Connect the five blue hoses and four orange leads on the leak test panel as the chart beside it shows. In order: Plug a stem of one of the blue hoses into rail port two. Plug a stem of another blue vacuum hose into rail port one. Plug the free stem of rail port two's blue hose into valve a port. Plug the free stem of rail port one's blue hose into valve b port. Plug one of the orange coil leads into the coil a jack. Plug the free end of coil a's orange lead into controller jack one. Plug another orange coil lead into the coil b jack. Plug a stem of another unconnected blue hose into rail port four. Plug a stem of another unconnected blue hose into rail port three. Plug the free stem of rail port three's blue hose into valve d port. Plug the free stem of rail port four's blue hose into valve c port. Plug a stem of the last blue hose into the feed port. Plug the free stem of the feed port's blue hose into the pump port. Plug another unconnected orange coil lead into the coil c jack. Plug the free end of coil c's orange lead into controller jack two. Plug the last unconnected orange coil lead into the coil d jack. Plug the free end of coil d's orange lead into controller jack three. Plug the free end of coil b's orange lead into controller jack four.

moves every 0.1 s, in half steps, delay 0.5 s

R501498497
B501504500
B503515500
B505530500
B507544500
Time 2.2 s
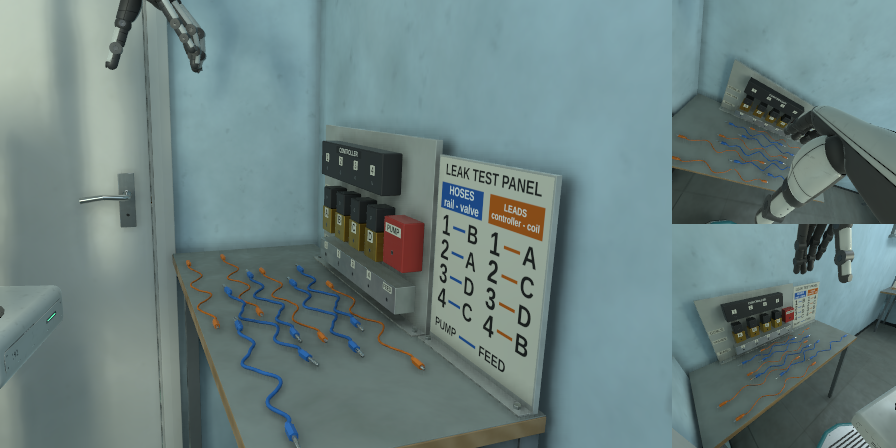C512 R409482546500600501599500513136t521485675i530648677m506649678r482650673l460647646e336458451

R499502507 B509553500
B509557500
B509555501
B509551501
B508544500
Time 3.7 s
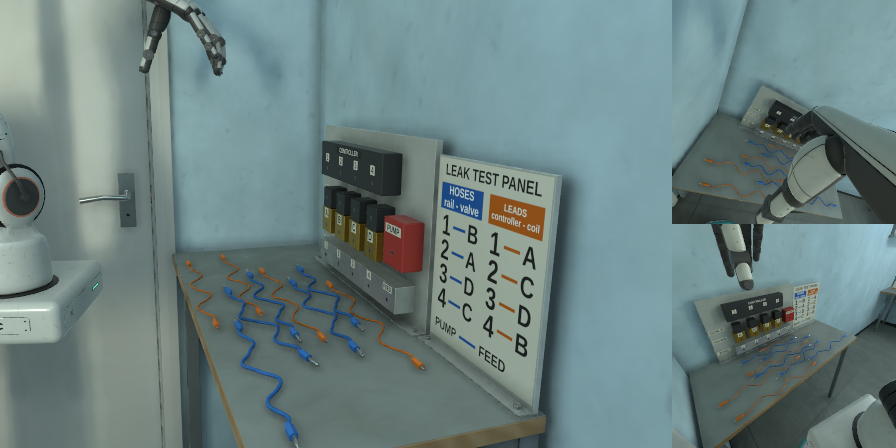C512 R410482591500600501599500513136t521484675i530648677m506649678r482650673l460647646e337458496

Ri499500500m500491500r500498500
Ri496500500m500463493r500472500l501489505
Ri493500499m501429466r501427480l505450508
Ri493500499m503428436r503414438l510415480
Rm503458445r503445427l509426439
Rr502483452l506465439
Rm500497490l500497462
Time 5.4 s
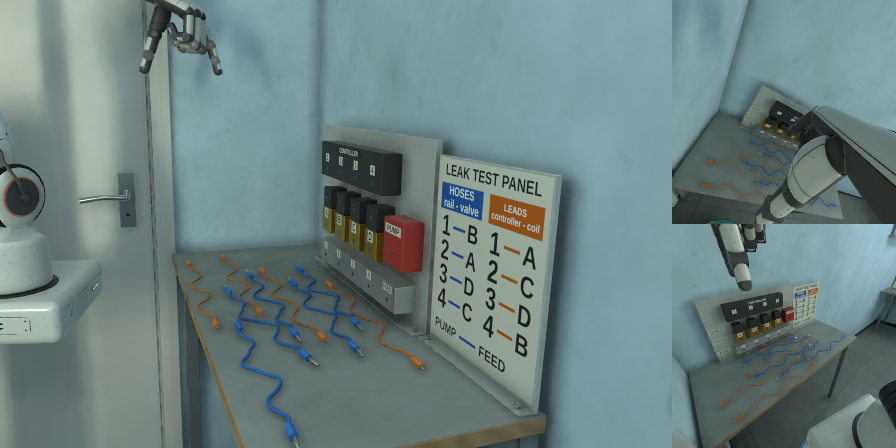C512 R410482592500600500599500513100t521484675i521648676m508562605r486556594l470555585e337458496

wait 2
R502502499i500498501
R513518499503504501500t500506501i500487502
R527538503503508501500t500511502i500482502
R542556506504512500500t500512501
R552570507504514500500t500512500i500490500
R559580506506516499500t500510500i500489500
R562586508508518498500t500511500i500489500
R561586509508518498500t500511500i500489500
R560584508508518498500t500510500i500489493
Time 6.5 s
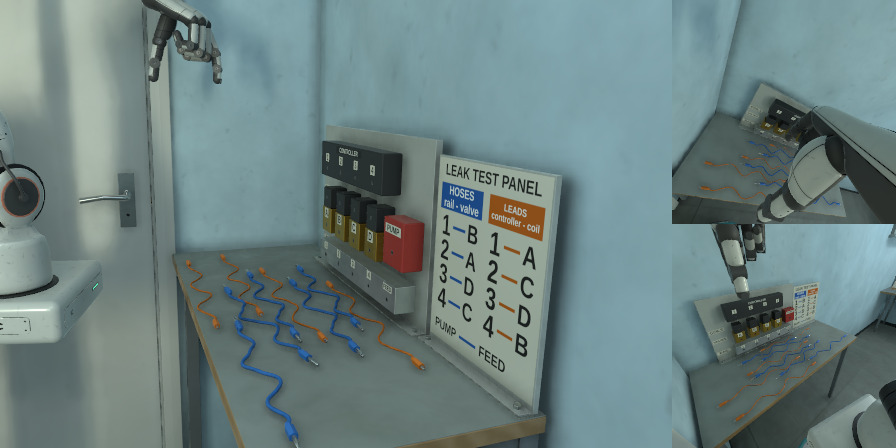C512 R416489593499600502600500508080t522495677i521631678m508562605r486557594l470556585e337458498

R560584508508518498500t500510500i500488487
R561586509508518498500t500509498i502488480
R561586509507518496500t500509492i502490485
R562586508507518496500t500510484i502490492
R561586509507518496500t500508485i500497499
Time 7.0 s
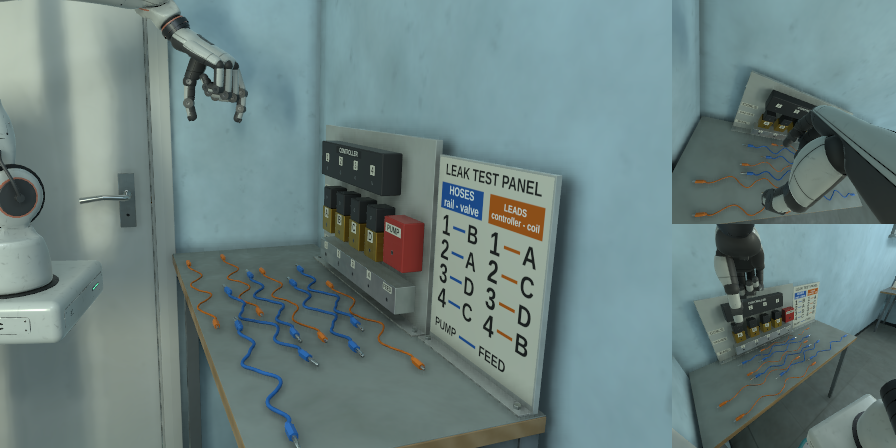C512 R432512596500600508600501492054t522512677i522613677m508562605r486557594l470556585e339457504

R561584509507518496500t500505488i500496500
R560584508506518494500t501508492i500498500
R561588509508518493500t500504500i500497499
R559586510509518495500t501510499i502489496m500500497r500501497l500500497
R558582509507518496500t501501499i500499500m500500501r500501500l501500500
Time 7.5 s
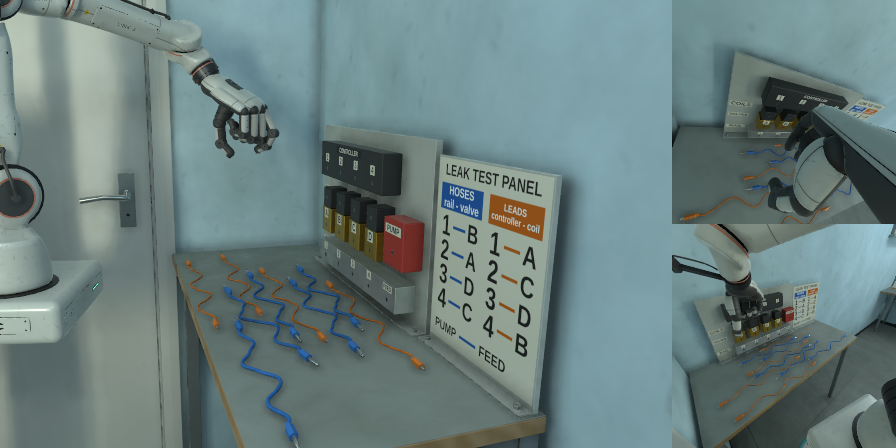C512 R449536600502599514597501475029t522529662i524596656m509562605r486557594l470556585e348456516

R552572507506516494500t501500497m500500501r500500501l500500501
R545562507504514495500t501500499i499505502
R532542505504510495500t501502499
R520528503502506496500
R509512500t500501500
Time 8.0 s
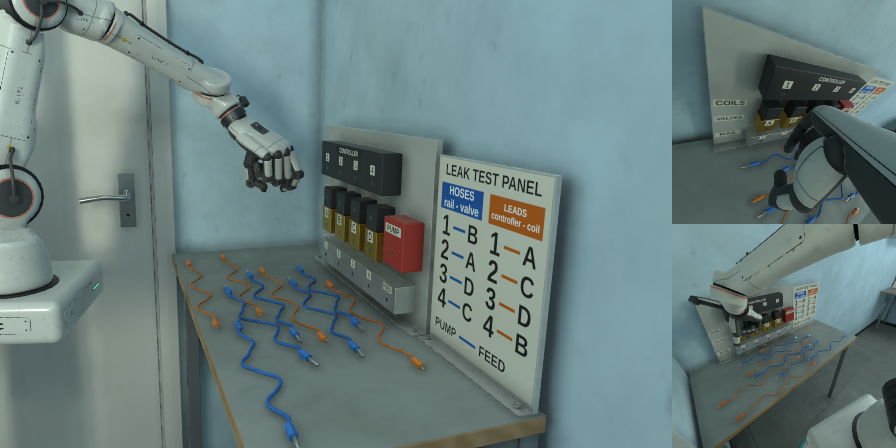C512 R466560603507598519591501459015t523539656i525589655m509562603r486557592l470556583e362460530

R502500499501502497500
hold
R497498499
hold
R499506498e500508500
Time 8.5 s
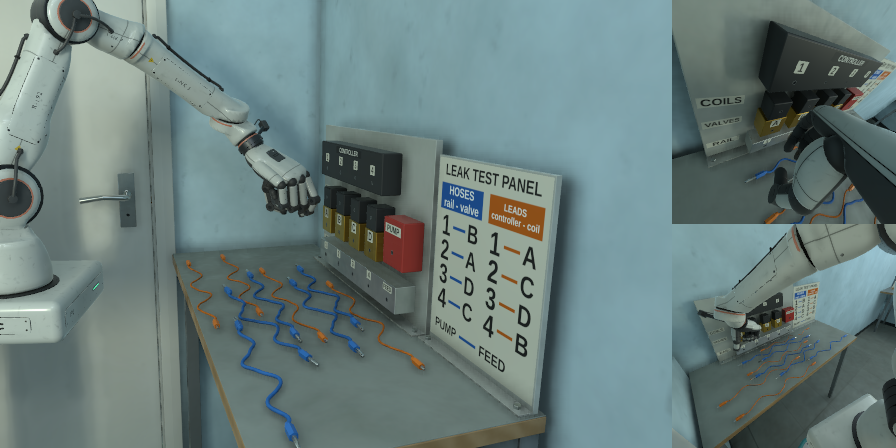C512 R474571604511597521588501452018t524539654i524594657m509562605r486557594l470556585e370463537

R498520497e500522500
R498534497e500536500
R499546498e501542502
R499550498e504542502
R499546498e501542502
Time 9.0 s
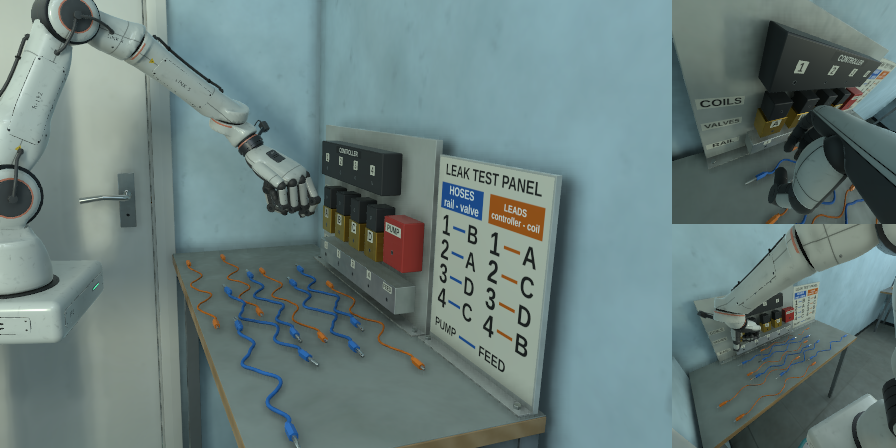C512 R474571605512597521588500452018t524539655i524594657m509562605r486557594l470556585e370464538

R499538498e500540500
R499536498e500540500
R499534498e499540498
R498536497e499540498
R498538497e499540498
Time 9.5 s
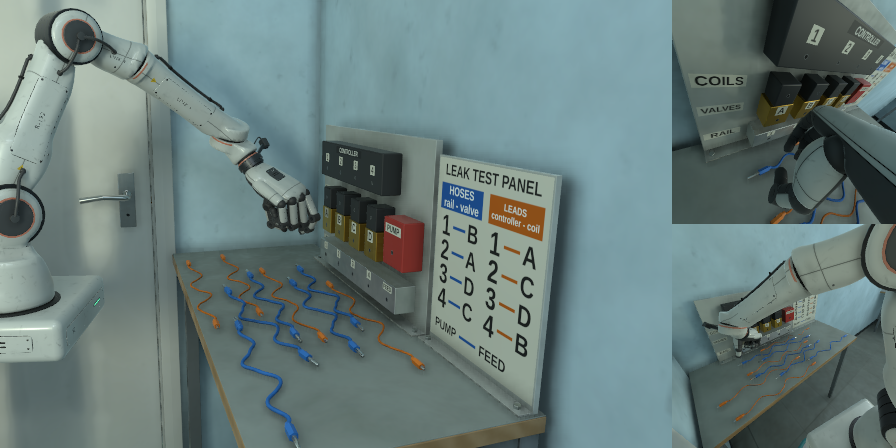C512 R474584605512597521588500452018t524539655i524594657m509562605r486557594l470556585e371475538

R499536498e500540500
R497528499e496538498
R497514499e496526498
hold
hold
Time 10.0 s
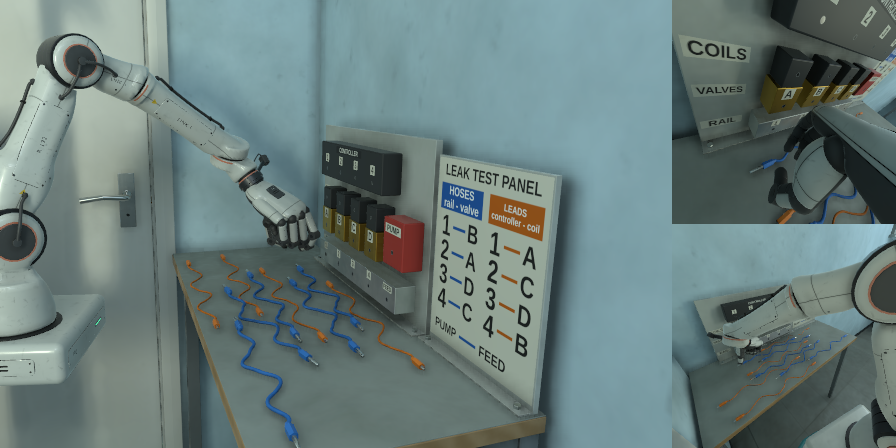C512 R474595604512597521588500452018t524539655i524594657m509562605r486557594l470556585e370486538

hold
hold
R501500497500498500500
R507508501500490500500
R515520505500480500500
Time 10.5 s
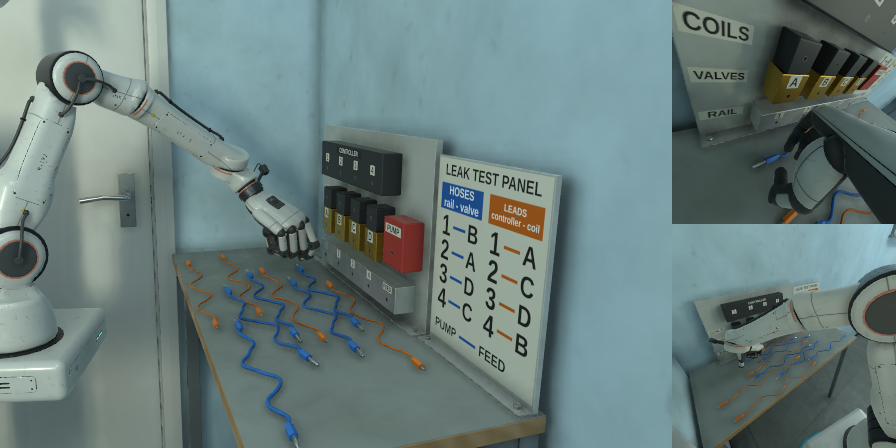C512 R474599605512597521588500452018t524539655i524594657m509562605r486557594l470556585e370491537

R518532508500478500500
R517536509502480499500
R510528506502488499500
R504516500
R501506497
hold
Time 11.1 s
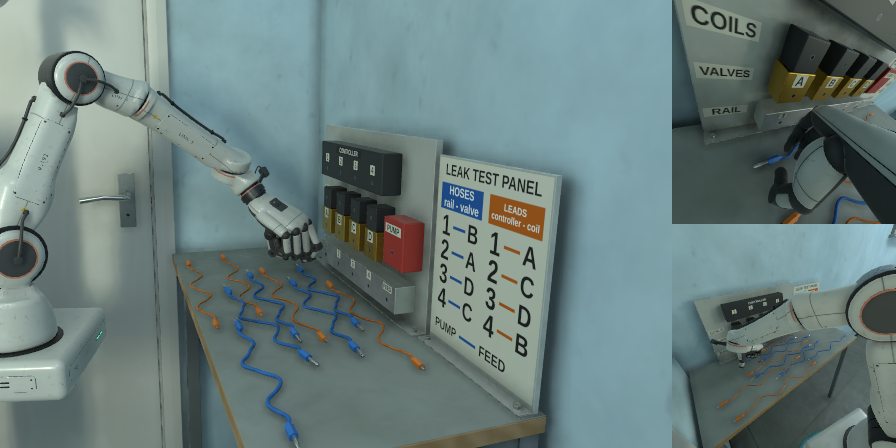C512 R476602606509597522592500461018t524539655i524594657m509562605r486557594l470556585e372492538

hold
Rt500503500i500497500
Rt500505500i500495500
hold
Rt500503500i501495500
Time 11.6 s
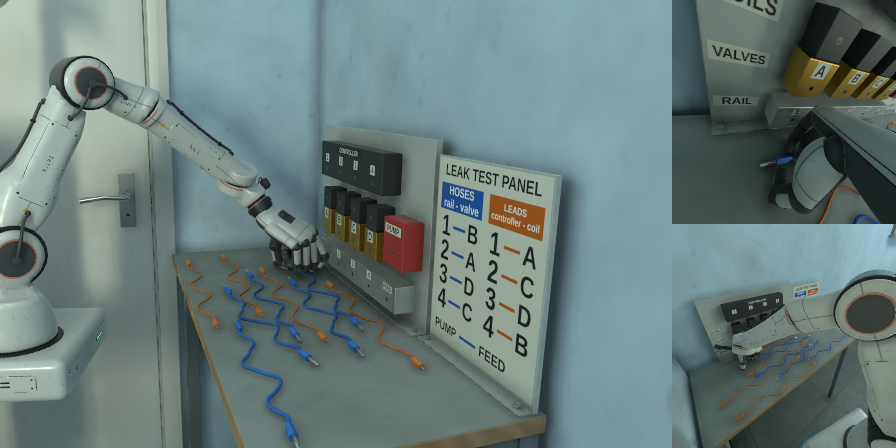C512 R479608607508597523595500468018t524539655i524594656m509562605r486557594l470556585e375494539

Ri501495500
Rt500502500i501495500
Rt500503500i500495500
Rt500503500i500495500
Rt500504500i500495500
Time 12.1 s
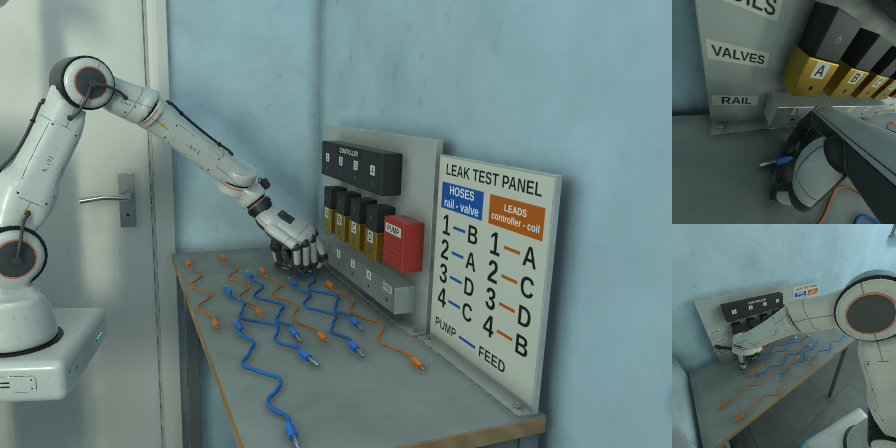C512 R479608607508597523595500467010t524544655i525589657m509562605r486557594l470556585e375494539

Rt500504500i500500499
Rt501504498i501495497r500500499l501500499
Rt502513493i503485492m500500496r500500496l501500496
Rt503522487i505476486
Rt503523487i504478486m500500495r500500496l501501496
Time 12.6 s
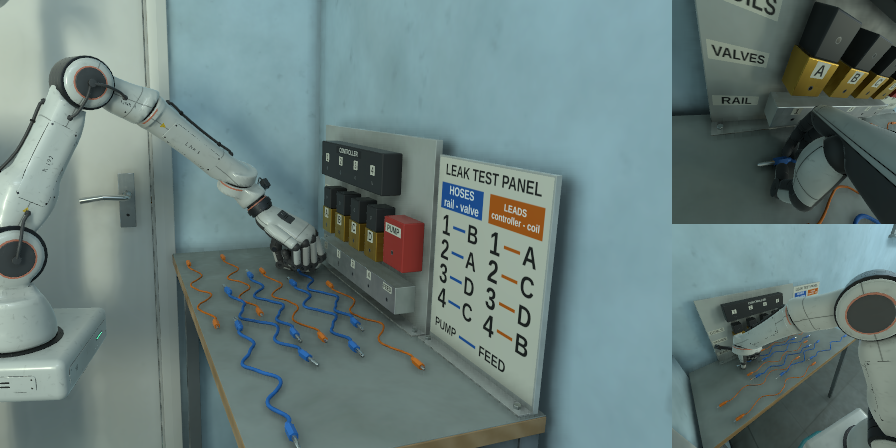C512 R479608607508597523595500467003t524547655i526582657m509562605r486557594l470556585e375494539

Rt503525487i505476485m500500495r500500496l501501496
Rr500500496
Rt502521490i504479488m500500496r499501496l500501497
Rt502519490i504481488m500500496r499501496l500501497
R499500498i504480488m500500496r500501496l500501497
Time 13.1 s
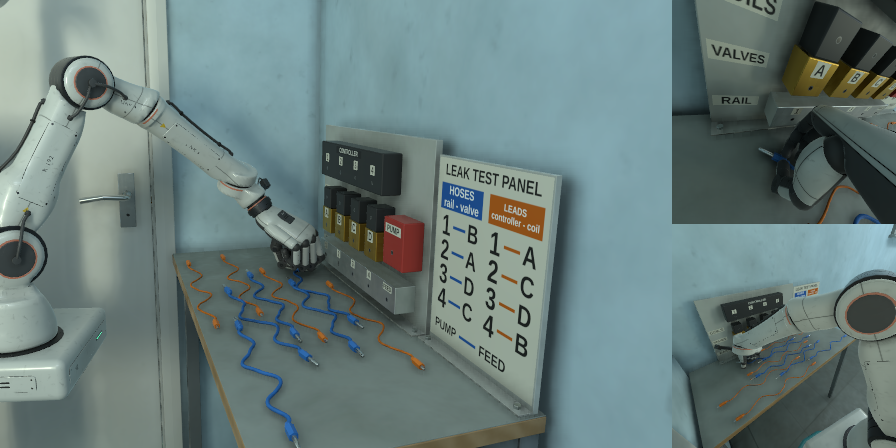C512 R479608607508597523595500467000t525552653i527578655m509562601r486557590l470556581e375494539

Rt503523487i505477484m500500496r500501496l500501497
R497492499t503524486i505476483m500501496l500501497
R496482498r499502498
R490462494m500502498l500501499
R482448489500502500500
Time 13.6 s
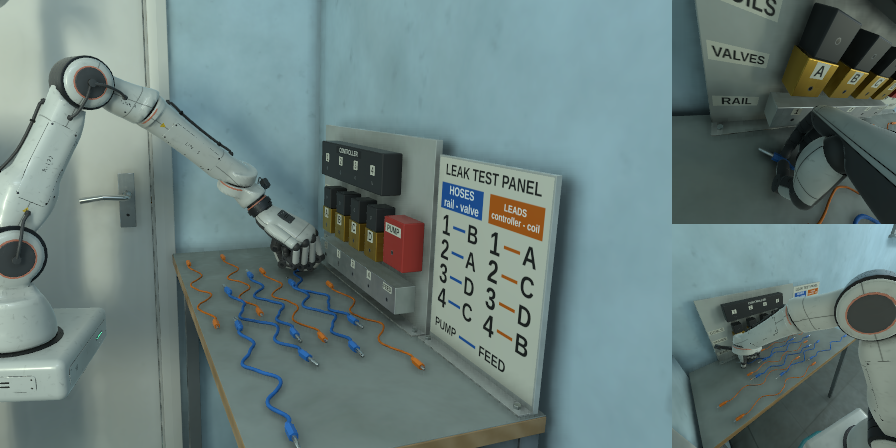C512 R479608607508597523595500467000t525552653i526578656m509562593r486557583l470558575e375494539

R474436478502508499500r500502499
R469432465502518499500
R473442449502530499500
R479458438504542500500
R484472435503546498500
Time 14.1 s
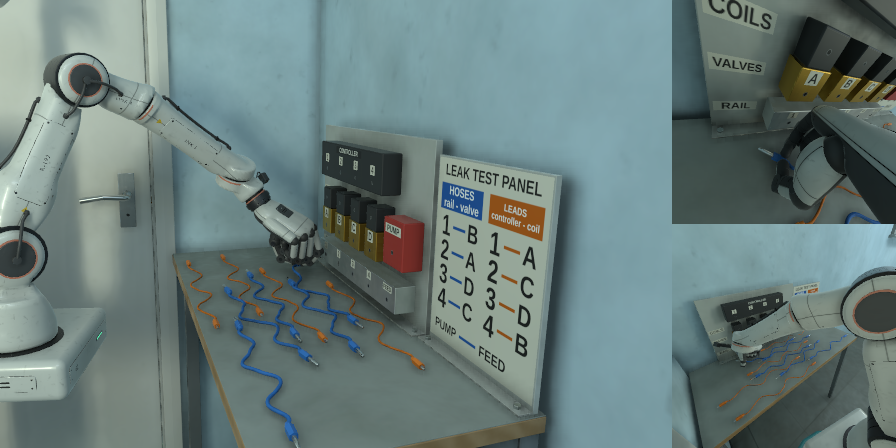C512 R477601606508597523594500467000t525552653i527578656m509564589r486559580l469560572e371491536

R489478437503548498500
R492482438502548496500
R495486438502548496500
R500488443501548497500
R509492447501546497500
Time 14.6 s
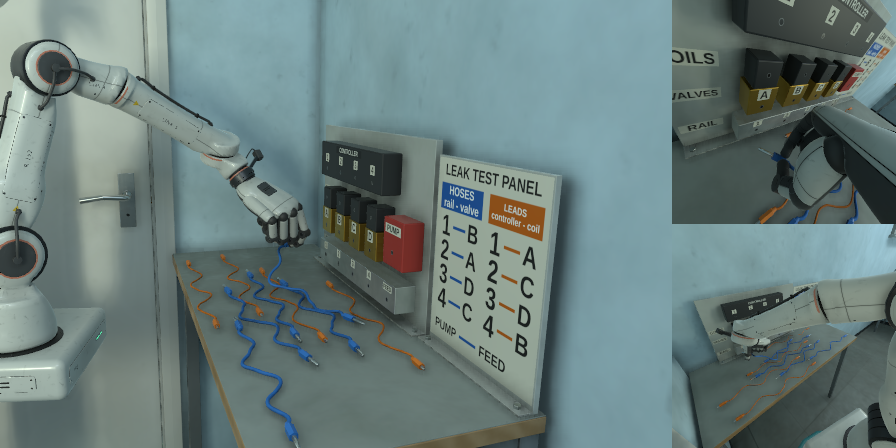C512 R471587593517596523580500440000t525552653i527578656m509564589r486561580l469560572e361487528

R525504463501538497500
R538516483499526498500
R538518499
R528514505499504498500
R514506504
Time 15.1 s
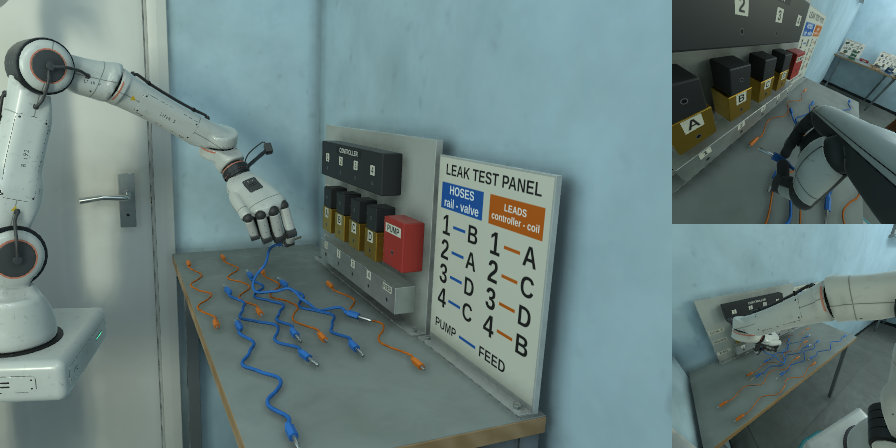C512 R471584577529594516547501412000t525552653i527578656m509564589r486561580l469560572e362487528

hold
hold
hold
hold
hold
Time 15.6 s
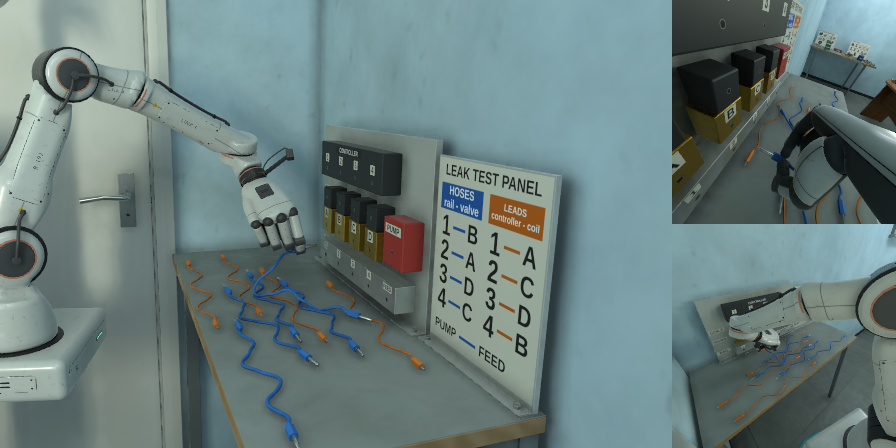C512 R479588576532594512536500407000t525552653i527578656m509564589r486561580l469560572e370490534

R497496495
hold
hold
hold
R525508507499498503500
R547520514499496503500
